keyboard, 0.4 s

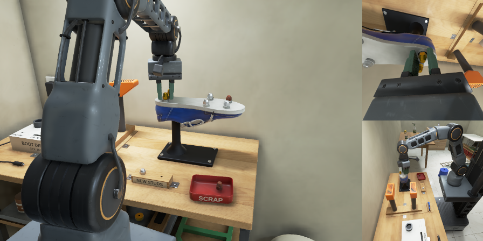R -49 251 805, 0 100 -1, -100 0 -8, 23. Base. Camera 1203, 0 39 92, 100 1 0

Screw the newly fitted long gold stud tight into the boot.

> q50
